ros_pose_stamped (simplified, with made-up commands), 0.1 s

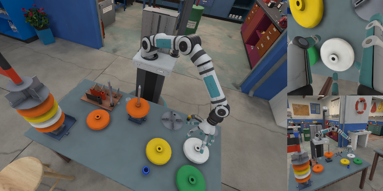R 506 518 115, 31 -17 -94, -38 88 -28, 125, tips 0 -71 146, 112 -36 130, 42 57 147, -41 57 147, -112 -36 130. Base. Camera 1009 274 913, -65 -19 -74, -37 93 8
pose: {position: {x: 0.5057, y: 0.5183, z: 0.1153}, orientation: {x: -0.216, y: 0.960, z: -0.117, w: 0.135}}
gripper: {position: 0.1252}
thumb: {thumb_x: 0.0000, thumb_y: -0.0707, thumb_z: 0.1462}
index: {index_x: 0.1116, index_y: -0.0360, index_z: 0.1304}
middle: {middle_x: 0.0418, middle_y: 0.0569, middle_z: 0.1466}
ring: {ring_x: -0.0411, ring_y: 0.0574, ring_z: 0.1468}
little: {little_x: -0.1115, little_y: -0.0360, little_z: 0.1305}
base: {forward: 0.0000, left: 0.0000, turn_left: 0.000}

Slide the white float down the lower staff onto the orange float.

pose: {position: {x: 0.5186, y: 0.5565, z: 0.1046}, orientation: {x: -0.240, y: 0.954, z: -0.111, w: 0.143}}
gripper: {position: 0.1255}
index: {index_x: 0.1133, index_y: -0.0365, index_z: 0.1285}
middle: {middle_x: 0.0421, middle_y: 0.0571, middle_z: 0.1466}
ring: {ring_x: -0.0409, ring_y: 0.0572, ring_z: 0.1468}
little: {little_x: -0.1138, little_y: -0.0366, little_z: 0.1280}
base: {forward: -0.0001, left: 0.0000, turn_left: 0.000}
